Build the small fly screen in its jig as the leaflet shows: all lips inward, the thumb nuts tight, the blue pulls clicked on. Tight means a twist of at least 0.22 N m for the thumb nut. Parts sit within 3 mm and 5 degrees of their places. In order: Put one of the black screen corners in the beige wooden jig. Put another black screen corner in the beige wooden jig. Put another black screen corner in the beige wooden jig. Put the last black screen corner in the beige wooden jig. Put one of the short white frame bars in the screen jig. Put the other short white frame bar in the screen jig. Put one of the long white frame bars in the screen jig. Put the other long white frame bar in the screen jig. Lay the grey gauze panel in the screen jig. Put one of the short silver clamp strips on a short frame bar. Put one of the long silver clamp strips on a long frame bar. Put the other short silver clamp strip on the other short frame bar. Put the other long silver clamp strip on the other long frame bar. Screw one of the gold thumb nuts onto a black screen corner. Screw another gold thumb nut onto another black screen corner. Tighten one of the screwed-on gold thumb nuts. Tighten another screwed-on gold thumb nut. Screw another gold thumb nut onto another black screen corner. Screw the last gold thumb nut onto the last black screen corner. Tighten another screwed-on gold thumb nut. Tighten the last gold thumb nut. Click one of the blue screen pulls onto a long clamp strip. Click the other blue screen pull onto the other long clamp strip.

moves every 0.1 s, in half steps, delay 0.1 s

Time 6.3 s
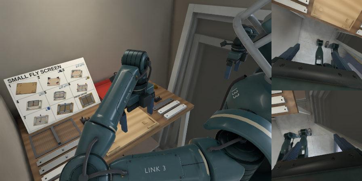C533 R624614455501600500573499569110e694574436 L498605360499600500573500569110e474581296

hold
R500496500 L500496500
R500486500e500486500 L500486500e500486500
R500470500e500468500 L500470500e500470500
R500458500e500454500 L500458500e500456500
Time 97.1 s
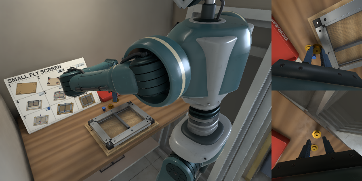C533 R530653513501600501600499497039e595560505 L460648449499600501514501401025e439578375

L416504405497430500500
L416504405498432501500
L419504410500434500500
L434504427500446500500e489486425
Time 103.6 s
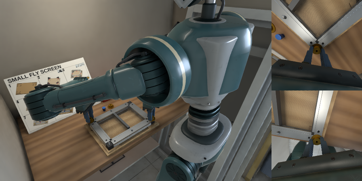C533 R515655421499600502564499577024e545581486 L434654420500600500450500413025e432574349

R500502500500622500500 L501502502500622500500
R500502500498622501500 L501502502500622500500
R500502500498622501500 L501502502502622499500e497488507
R500502500500622500500 L501502502502622499500
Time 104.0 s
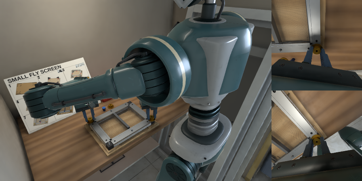C533 R515656421500600501600500500024e551591485 L434654420500600500401500483025e432572351

R500502500500622500500 L501502502502622499500
R500502500500622500500 L501502502500622500500
R500502500501622502500 L501502502500622500500
R498502501501622502500 L500502500502622499500
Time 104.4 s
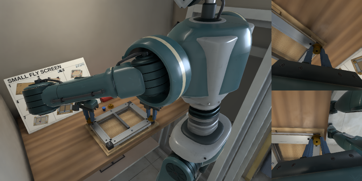C533 R515656420500600501556501417024e557601482 L435655420500600500431500573025e431571351

R498502501500622500500 L500502500502622499500e497488507
R498502501500622500500e530540476 L500502500500622500500
R500502500501622502500e517522486 L500502500500622500500
R500502500501620502500e509512491 L500502500502622499500
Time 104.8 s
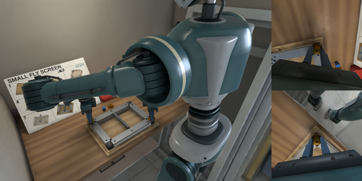C533 R515656420500600501482501402024e563608477 L435655419500600500501500600025e431568352

R498502501500620500500e505508497 L500502500502622499500
R498502501500622500500e502502499 L500502500500622500500
R498502501500622500500e498498501 L500502500500622500500
R498502501500614500500e500500500 L500502500500614500500
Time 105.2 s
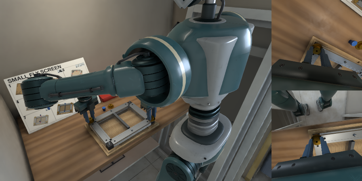C533 R515656420500600501413500450024e563609477 L435655419500600500577500564025e431567353

R498502501500574500500 L500502500500572500500
R498502501500530500500e500500500 L500502500499530498500
hold
hold
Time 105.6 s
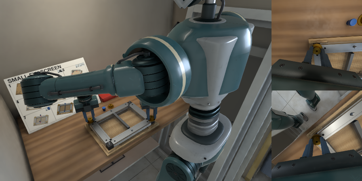C533 R515656420500600501402500481024e563609477 L435655419500600500594500535025e431566353

R500502500500498500515 L500504500500498500515
R500502500500498500511 L500504500500498500510
R500502500
hold
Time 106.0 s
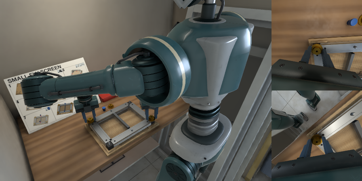C533 R515656420500600501402500480035e563609477 L435655419500600500593500536035e431566353

R500500500500492500500 L501498502500492500500
R500496500500450500500 L501494502500450500500
R498492501500404500500 L498492501500406500500
R498492501500380500500 L498494501500380500500
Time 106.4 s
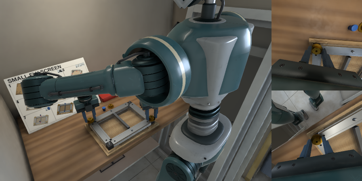C533 R515655420500600501414500448035e561605479 L435654419500600500576500565035e431567353

R500496500500376500500 L498498501500376500500
R502500499500376500500 L500500500499376498500
R500500500500376500500 L500500500500374500500e500504497
R500500500500376500500 L500500500498374501500
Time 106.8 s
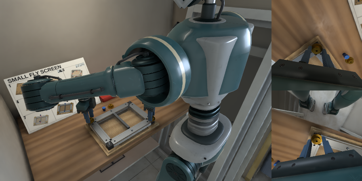C533 R515655420500600501486501401035e554595484 L434654420500600500497500600035e431568352

R500500500500376500500 L500500500498376501500
R500500500499376498500e465446510 L500500500500376500500
R500500500502376499500 L500500500500374500500
R498500501500374500500 L500500500500374500500
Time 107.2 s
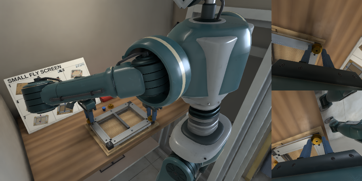C533 R515655421500600502569501427035e547584486 L434654420500600500420500560035e431570351

R501500502500374500500 L500500500500376500500e500502497
R501498502500376500500 L500500500500376500500
R500498500500376500500 L500500500498376501500
R500500500502376499500 L502502499497374500500
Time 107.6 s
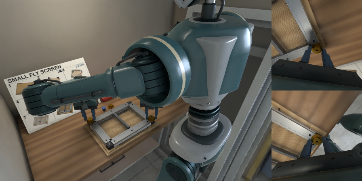C533 R515655421499600501598501520035e541575486 L434654419500600500407500464035e432572350

R499500498502376499500 L501500502500374500500
R499500498499376498500 L500500500500376500500
R498500501499376498500e472450485 L499500498498376501500
R501500502500376500500 L500500500498376501500
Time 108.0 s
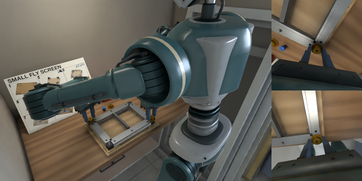C533 R515655421499600501555499583035e535565484 L434654419501600500459500409035e432574349

R500500500500374500500 L500500500498374501500e502506499
R502502499500374500500 L500502500500374500500
R500504500502384499482 L500506500500384500482
R500504500502426499500 L500506500500426500500
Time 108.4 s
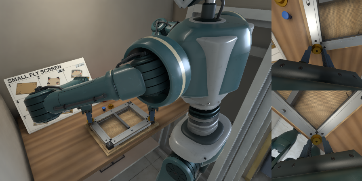C533 R515655421499600501464498593030e530556479 L434655419500600501551500414029e433576348

R498502501500470500500 L500502500500470500500
hold
R500500500500508500500 L500498500500508500500
R500500500500552500492 L500500500500550500500
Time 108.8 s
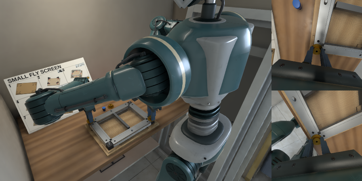C533 R515655421499600501463498593024e529555479 L434655419500600501551500414024e433577348

R500500500500596500500 L500500500500596500492
R500502500500620500500 L500500500500622500500e496486508
R500502500500624500500 L500500500500626500500
R500502500498626501500 L500500500502624499500
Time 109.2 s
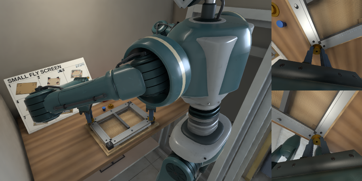C533 R515655421500600502535499594024e534563482 L434655419500600500480500402023e432575349

R500502500498626501500 L500500500502624499500
R500502500500626500500 L500500500502626499500
R500502500500624500500 L500500500500626500500e497488510
R500502500500626500500 L500500500500626500500
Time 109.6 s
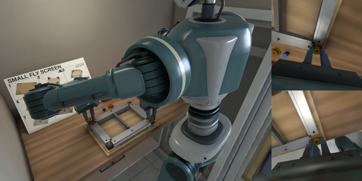C533 R515656421500600502595499531024e540573485 L434655419500600500411500454023e432573350

R500502500500626500500 L500500500502626499500
R500502500500624500500 L500500500502626499500
R499502498501624502500 L500500500502624499500e497486507
R499502498501626502500 L500500500500624500500
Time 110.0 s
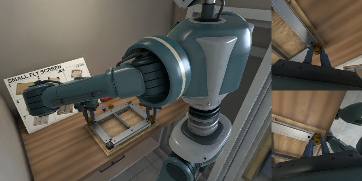C533 R515656421500600502583501445024e546583486 L434655419500600500409500541023e431571351

R500502500498626501500 L500500500500626500500
R500502500498626501500e531544495 L500500500500626500500
R498502501501624502500 L500500500500624497500
R498500501500624500500 L500500500499624498500
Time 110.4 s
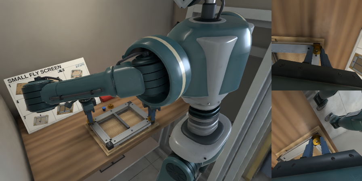C533 R515656420500600501509501400024e552593485 L434655420500600500475500597023e431569352

R498500501500626500500 L500500500500626500500
R499502498501624502500 L500500500500626500500
R499502498501624502500 L500500500500626497500e498486504
R499500498500624500500 L500500500500626500500
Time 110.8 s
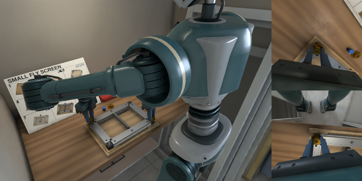C533 R515656420500600501428501431024e559603481 L434655420500600500560500580023e431567353

R498500501500618500500 L500500500500618500500
R500500500500576500500 L500500500500576500500
R500500500500530500500
hold
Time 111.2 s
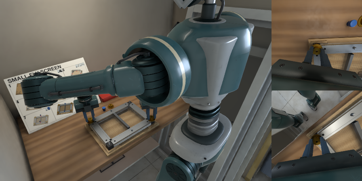C533 R515656420500600501402500481024e564610476 L435655420500600501593500536023e431566353

hold
R500500500500500500515 L500500500500500500514
R500500500500500500512 L500500500500500500512
hold
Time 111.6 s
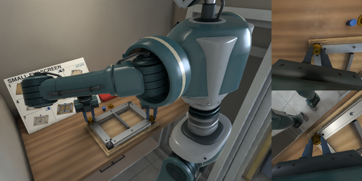C533 R515656420500600501402500481035e564610476 L435655420500600501593500536035e431566353

hold
R500500500500490500500 L500500500499492498500
R500498500500450500500 L500496500499450498500
R500496500500404500500 L500494500500404500500
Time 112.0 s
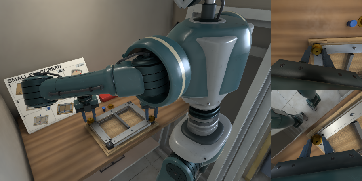C533 R515656420500600501405500467036e563608478 L435655420500600500588500548035e431567353

R500496500500380500500 L500496500498380501500
R500498500500376500500 L500500500498376501500e500502497
R500498500500376500500 L500500500500376500500
R500500500500376500500 L500500500500376500500
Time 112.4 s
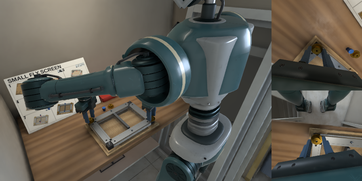C533 R515655421500600501475501403036e556598483 L434654420500600500509500600035e431568352

R500500500500374500500 L500500500500374500500
R500500500500374500500 L500500500500374500500
R500498500500376500500e464446511 L500500500500376500500e503504498
R500500500502376499500 L500500500497376500500
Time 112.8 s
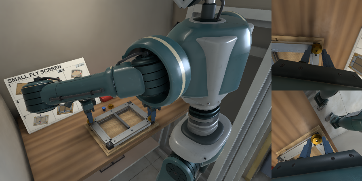C533 R515655421499600501551501414036e549588486 L434654419500600500435500576035e431570351

R500500500502376499500 L498498501498376501500
R500500500499376498500 L500500500500374500500
R500498500499376498500 L502500499500374500500
R498500501500376500500 L500500500500376500500
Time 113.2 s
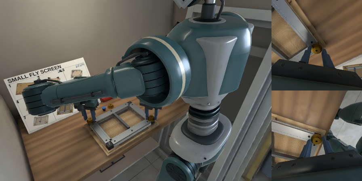C533 R515655421500600501599500486036e543578486 L434654419501600500400501497035e431572350

R500500500500376500500 L500500500498376501500e502506499
R500500500500376500500 L500502500498374501500
R500500500500374500500 L500500500500374500500
R500500500500374500500 L500500500500374500500
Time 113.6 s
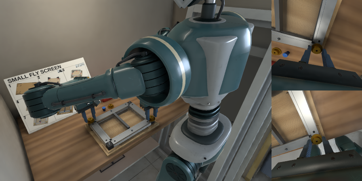C533 R515655421499600501572500569036e537568485 L434654420500600500440501420035e432574350

R500498500502376499500e470448482 L500500500498376501500e502508499
R500500500502376499500 L500500500498376501500
R500502500502374499500 L500502500500376500500
R500504500500382500482 L500506500500382500482
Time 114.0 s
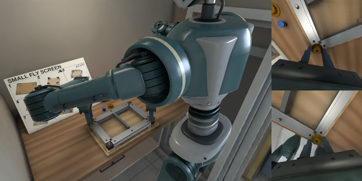C533 R515655421499600502491498600036e531559480 L434654420500600501525500403035e433576349

R500504500500426500500 L500504500500424500500
R500502500499472498500 L500502500500470500500
hold
R500502500500508500500 L500500500500508500500e498492504
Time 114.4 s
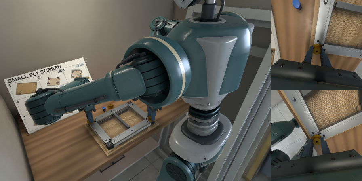C533 R515656421499600501459499591025e530556479 L434655419500600500556501417024e433577348

R500502500500550500500 L500500500500550500492
R500502500500596500490 L500500500500596500500
R500502500500620500500 L500502500500620500500
R500502500498626501500 L500502500500624500500
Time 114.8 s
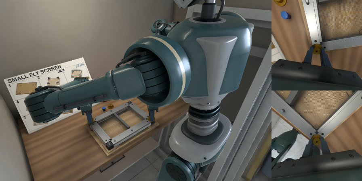C533 R515656421499600502513498599025e533561481 L434655420500600500503500400024e432575349

R500502500498626501500 L500502500502626499500
R500502500500626500500 L500502500502626499500e496486505
R500502500500626500500 L500502500502626499500
R500502500498626501500 L500502500500626500500
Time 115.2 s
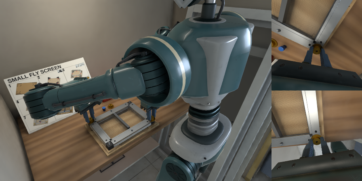C533 R515656421500600502591499541025e538571485 L434655420501600500417501445024e432573350

R498502501498626501500e529544509 L500502500500624500500
R498502501498626501500 L500502500502624499500
R498502501500624500500 L500502500502626499500
R498502501500626500500 L500502500502626499500e498488504
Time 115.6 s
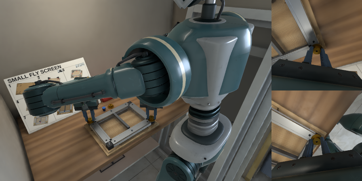C533 R515656421500600501594500465025e544581486 L435655420501600500402501519024e431572351

R498502501500626503500 L499502498500626500500
R500502500501626502500 L499502498500626500500
R498502501500624500500 L500500500500626500500
R498502501500624500500 L500500500502624499500
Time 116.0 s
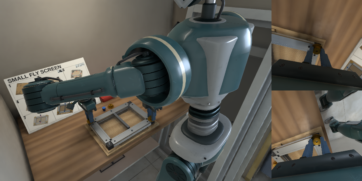C533 R515656420501600501531501405025e551591485 L435655420500600500454500589024e431569352

R498502501501626502500 L498500501502624499500e498488504
R498502501501626502500 L498502501500626500500
R498502501500624500500 L498502501500626500500
R500502500500624500500 L498500501502624499500
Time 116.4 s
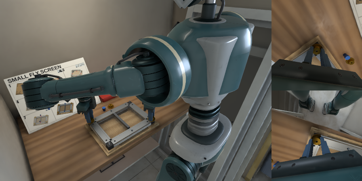C533 R515656420500600501445501417025e558601482 L435655420500600500541500591024e431568353

R500502500500626500500 L498502501502624499500
R500502500500618500500 L500502500502618499500
R500502500500576500500 L500500500500576500500e499492506
L500500500500530500500
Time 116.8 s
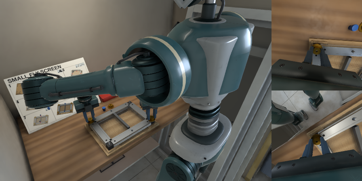C533 R515656420500600501402500479025e564610476 L435655419500600500593500538024e431566353

hold
hold
R498502501500500500514 L498500501500500500514
R500502500500500500511 L498500501500500500512
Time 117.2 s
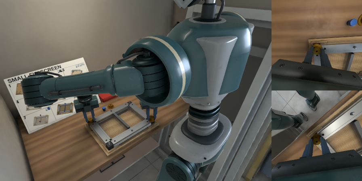C533 R515656421500600501402500481031e565610476 L435655420500600500593500536026e431566354

R499500498
hold
R499498498500490500500 L502500499500492500500
R500496500500448500500 L502498499500450500500
